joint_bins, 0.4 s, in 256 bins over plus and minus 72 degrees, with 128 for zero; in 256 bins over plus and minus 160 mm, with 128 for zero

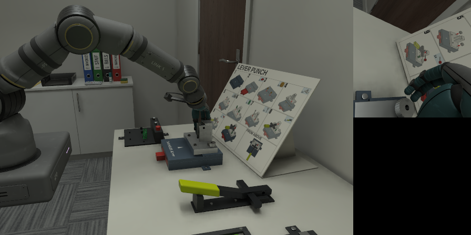R joints 13 48 28 80 8 27 -49, 609 135 69, 0 0 -100, 71 70 0, 37, tips 10 14 105, 20 64 105, 6 63 106. Torso joints 501. Base. Camera 365 -678 385, 18 93 -31, 98 -20 -1

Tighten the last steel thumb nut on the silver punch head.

128 128 128 128 128 128 128 82 130 134 128 128 124 128 128 123 128 128 128 128 128
